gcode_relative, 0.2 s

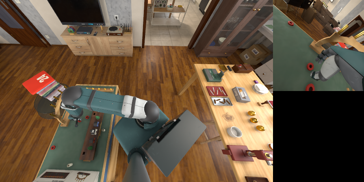R 493 437 830, -1 0 -100, 72 69 -1, 39, tips 15 20 124, 23 74 125, 7 74 125. Base. Camera -8 132 1711, 38 -31 -87, -63 -77 0

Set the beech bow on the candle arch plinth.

G91 G1 X1.3 Y1.5 Z-0.8 A0.1 B0.0 C0.4 S39.2
